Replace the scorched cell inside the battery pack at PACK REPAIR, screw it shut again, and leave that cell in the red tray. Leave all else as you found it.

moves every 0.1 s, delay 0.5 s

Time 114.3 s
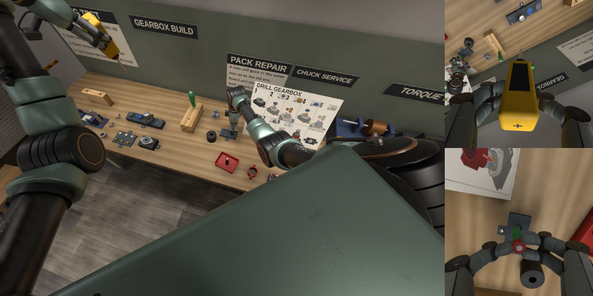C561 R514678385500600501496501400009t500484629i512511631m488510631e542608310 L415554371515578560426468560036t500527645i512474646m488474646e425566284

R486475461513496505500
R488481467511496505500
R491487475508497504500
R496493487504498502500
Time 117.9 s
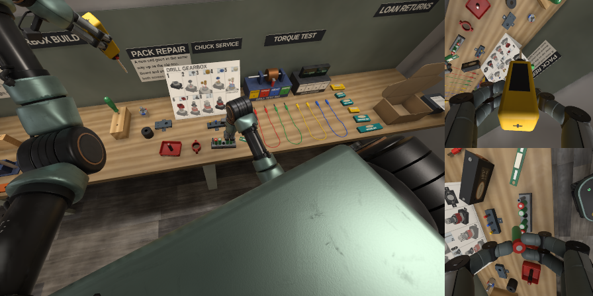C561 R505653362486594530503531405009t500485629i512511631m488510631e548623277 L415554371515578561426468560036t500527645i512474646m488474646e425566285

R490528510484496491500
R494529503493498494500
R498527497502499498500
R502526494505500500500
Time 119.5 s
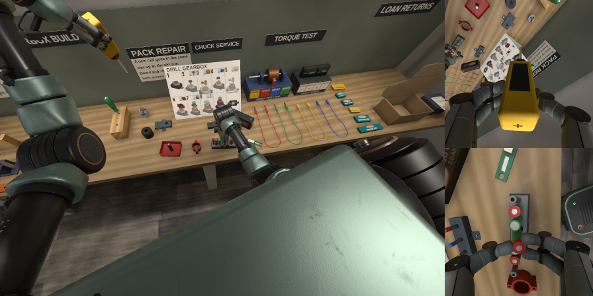C561 R502681366501599513512513402009t500485630i512511631m488510631e537620287 L415554371515578560426468560036t500527645i512474646m488474646e425566284

R501498499
hold
hold
hold
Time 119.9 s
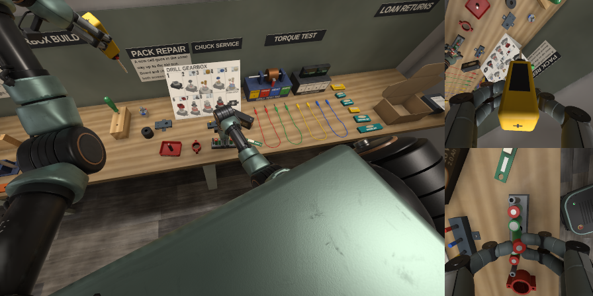C561 R501681367501599513512513402009t500485630i512511631m488510631e537620287 L415554371515578560426468560036t500527645i512474646m488474646e425566284

R500501499
R500502498
R500501497
R500500495
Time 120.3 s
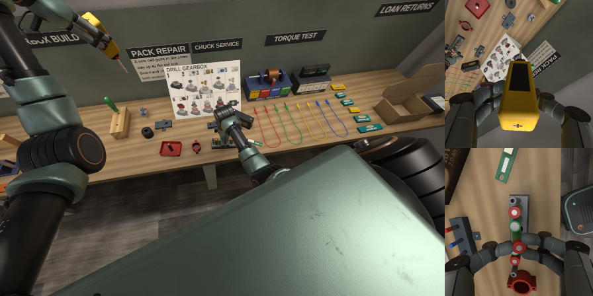C561 R502681367501599513512513402009t500485630i512511631m488510631e537620287 L415554371515578561426468560036t500527645i512474646m488474646e425566284

R501499495
R501499497498500500500
R501500500496500500500
R500500503494500500500
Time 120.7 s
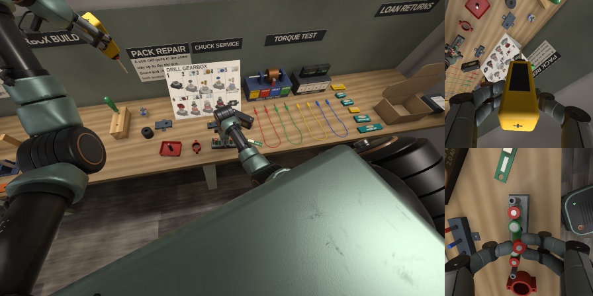C561 R502681366501599513512513402009t500485630i512511631m488510631e537620287 L415554371515578560426468560036t500527645i512474646m488474646e425566284

R500501504494500501500
R501501503495500501500
R501501501497500500500
R500501500498500500500
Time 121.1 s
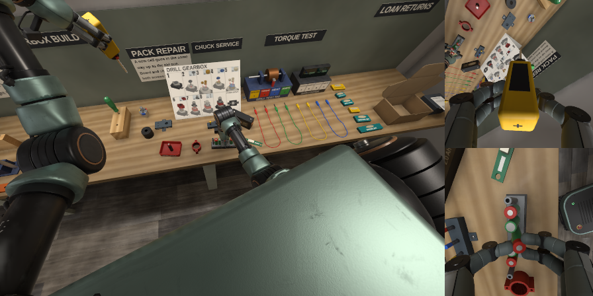C561 R502682366501599512512511401009t500485630i512511631m488510631e537620287 L415554371515578561426468560036t500527645i512474646m488474646e425566284

R500502500497500500500
R501502501496500500500
R500502503495500500500
R500503503494500501500
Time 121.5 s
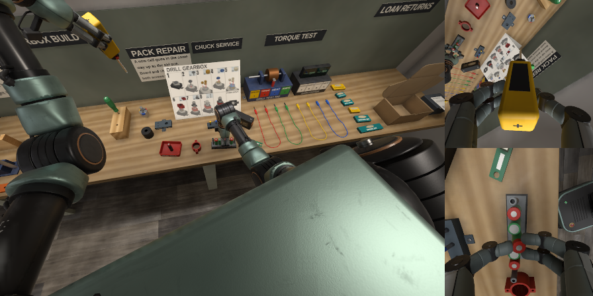C561 R502683367500600504512504401009t500484630i512511630m488510631e537617292 L415554371515578560426468560036t500527645i512474646m488474646e425566284

R500502503494500501500
R501501501495500500500
hold
hold
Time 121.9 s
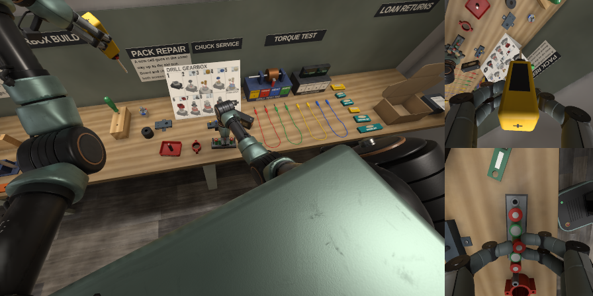C561 R502684368500600499512499401009t500484630i512511630m488510631e536616296 L415554371515578561426468560036t500527645i512474646m488474646e425566284

hold
hold
Rt500503499i500497499m500496498
Rt500501500i500499500m500499500
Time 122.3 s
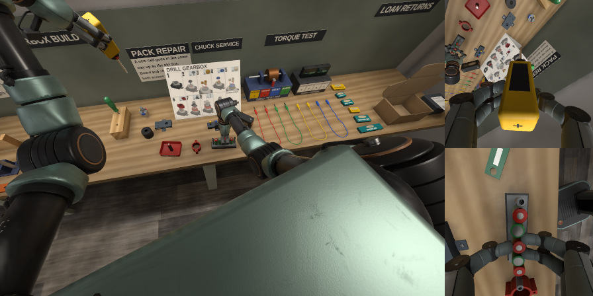C561 R502686369500600490512490401009t500484630i512511630m488510631e535612302 L415554371515578560426468560036t500527645i512474646m488474646e425566284

Rt500498500i500502500m500502500
Rt500497500i500503500m500503500
Rt500496499i500504499m500504499
Rt500492499i500509499m500510499
Rt500490501i500512500m500513500
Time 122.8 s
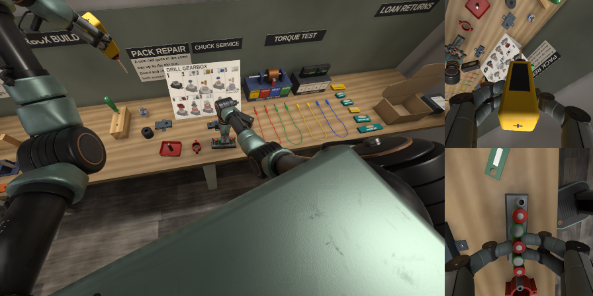C561 R502686369500600490512491401010t500484630i512511631m488510631e535612303 L415554371515578561426468560036t500527645i512474646m488474646e425566284

Rt500493501m500511500
hold
Ri500503500
Rt500500499
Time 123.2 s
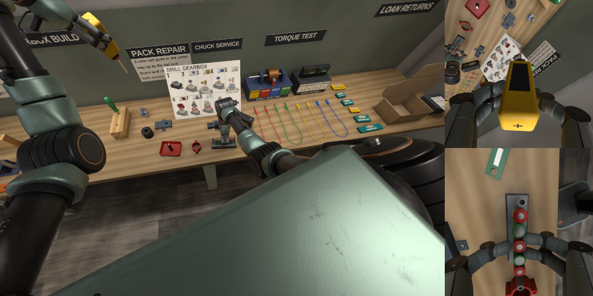C561 R502686369500600491512491401015t500482630i512514631m488513631e535612303 L415554371515578560426468560036t500527645i512474646m488474646e425566284

hold
hold
hold
hold
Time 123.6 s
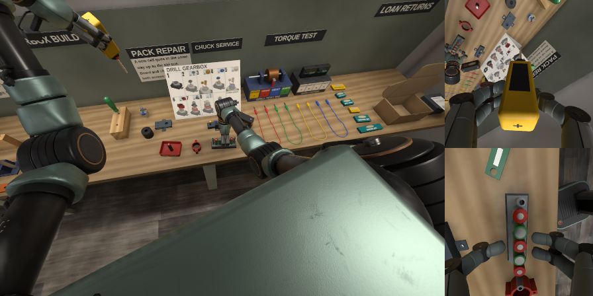C561 R502686369500600491512491401035t500473630i512525631m488525631e535612303 L415554371515578561426468560036t500527645i512474646m488474646e425566284

hold
R500494498
R500487498
R502478499501501500500
R505469499
R515469498505505501500
R531477498510510502500
R546489497514515503500
R554500497517517504500
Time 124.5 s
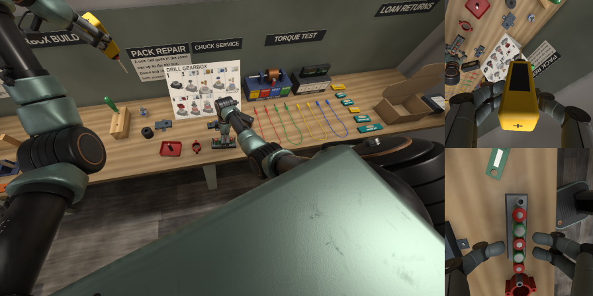C561 R502683369500600491512491401036t500473629i512526630m488526631e535612302 L415554371515578560426468560036t500527645i512474646m488474646e425566284

R557509496518518504500
R555513497518518504500
R547513497516516503500
R537512498513513502500
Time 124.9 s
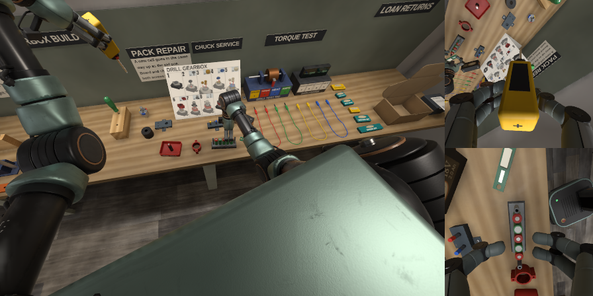C561 R509672369498600498504499400036t500473629i512526630m488526631e544616297 L415554371515578560426468560036t500527645i512474646m488474646e426566284

R523508498509508502500
R511504498
hold
hold
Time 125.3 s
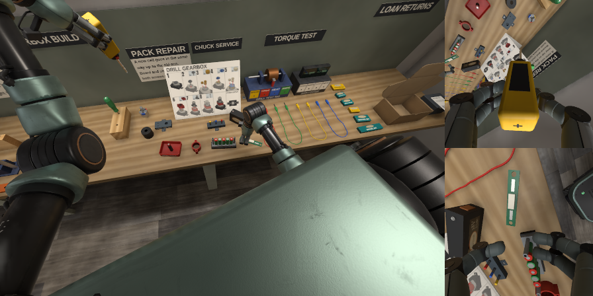C561 R530675369495597524478523405036t500473629i512526630m488526631e568620283 L415554371515578560426468560036t500527645i512474646m488474646e424566284

hold
R504511509490501497500
R507523518480502496500
R501525517477501497500
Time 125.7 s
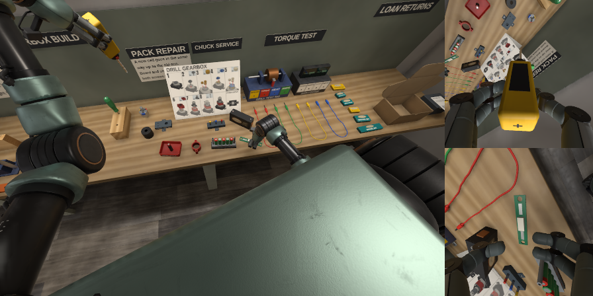C561 R542679369497593537466534413036t500473629i512526630m488526631e580618276 L415554371515578560426468560036t500527645i512474646m488474646e425566284

R494523510478499499500
R493521504483499500500
R496521499
R499521496498500500500
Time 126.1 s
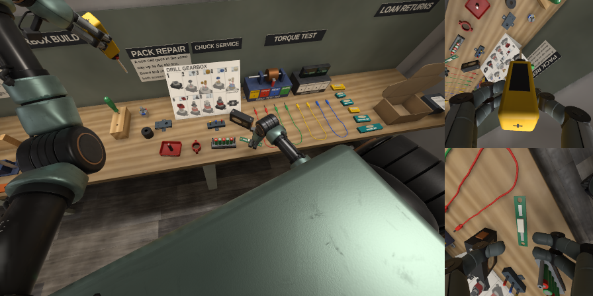C561 R543681371498595533466530411036t500473629i512526630m488526631e578618280 L415554371515578561426468560036t500527645i512474646m488474646e425566284

R500518496
R501512498
R501505499
R500501499500500500500
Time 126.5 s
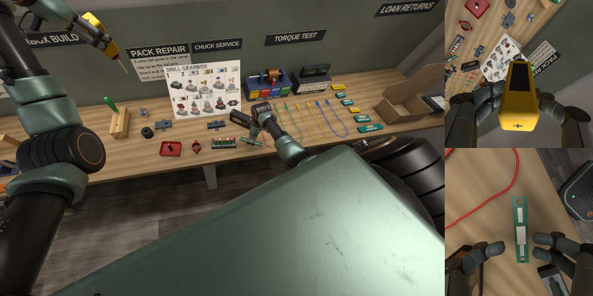C561 R542692375500600502466502406036t500473629i512526630m488526631e564615298 L415554371515578560426468560036t500527645i512474646m488474646e425566283

R499499499
Rt500501500i500499500m500499500
Rt500506500i500495500m500495500
hold
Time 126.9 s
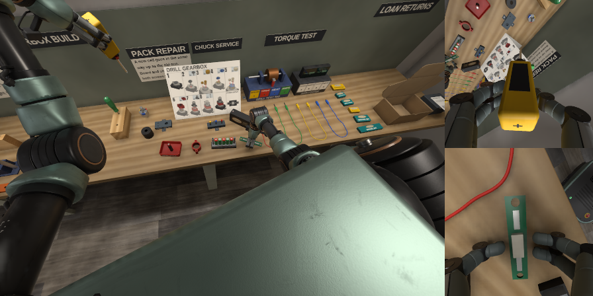C561 R541700375500600500466500406036t500473629i512526630m488526631e559614302 L415554371515578561426468560036t500527645i512474646m488474646e425566284

Ri500495500m500495500
Ri500495500m500495500
Rt500501500i500495500m500495500
Rt500502500i500495500m500495500
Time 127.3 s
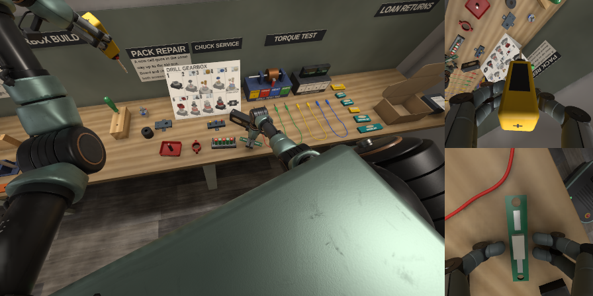C561 R541700375500600500466500406035t500473629i512526630m488525630e559614302 L415554371515578560426468560036t500527645i512474646m488474646e425566284

Rt500503500i500495500m500495500
Rt500499500i500500501m500500501
Rt500502498i500499499m500499499
Ri500499499m500499499
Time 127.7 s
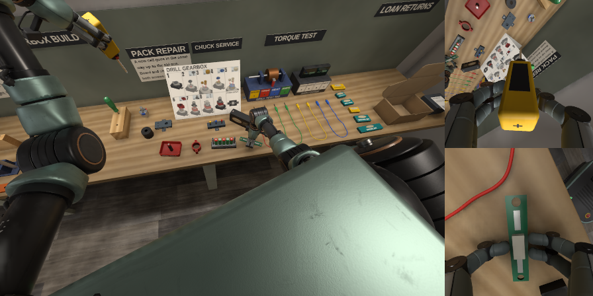C561 R541701375500600500466500406024t500479629i512519630m488519630e559614302 L415554371515578560426468560036t500527645i512474646m488474646e425566284

R500495499t500504499i500497499m500497499
R500489499
R501479498t500504499
R501471497t500505498i500496498m500496498
R501462493500498500500i500495498m500495498
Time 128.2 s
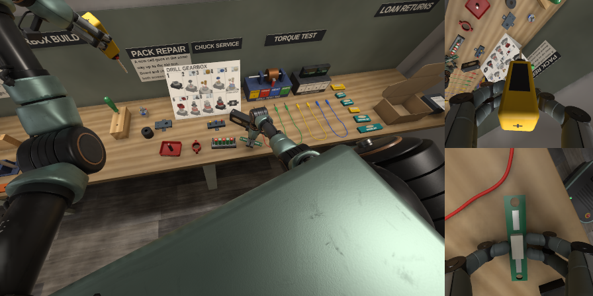C561 R541700375500600500466500406021t500479629i512517630m488517631e559614302 L415554371515578561426468560036t500527645i512474646m488474646e425566284

R502454486500496500500t500506497
R498454477500493500500
R491457470500490500500t500507496i500494497m500494497
R479468467499488500500
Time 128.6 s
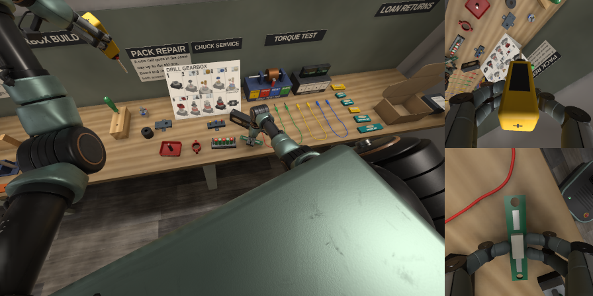C561 R542695375500600500466500406020t500480630i512516631m488516631e561614300 L415554371515578560426468560036t500527645i512474646m488474646e425566284

R466480469499487500500
R454491477499487500500
R448500487500488500500
R447505497500489500500
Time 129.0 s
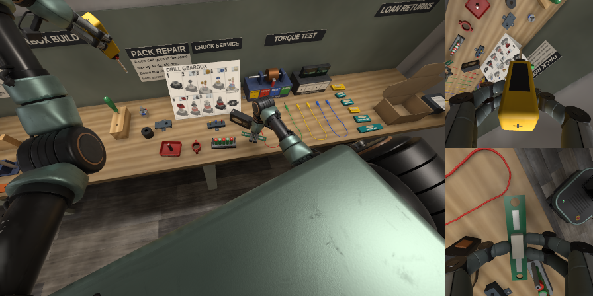C561 R541677368500600501474501404020t500480630i512516631m488516631e570615295 L415554371515578560426468560036t500527645i512474646m488474646e425566284

R448508503500490500500
R457507508500493500500
R466506509500495500500 Lm500522492
R480502506
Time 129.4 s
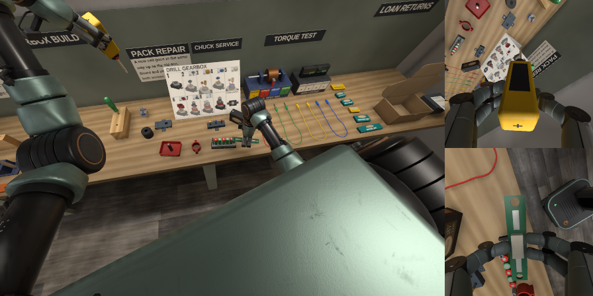C561 R526670358500600500492500400020t500480630i512516631m488516631e564620287 L415554371515578561426468560036t500527645i512474646m488474646e424566284

R491500502501499501500
hold
hold
R501499500
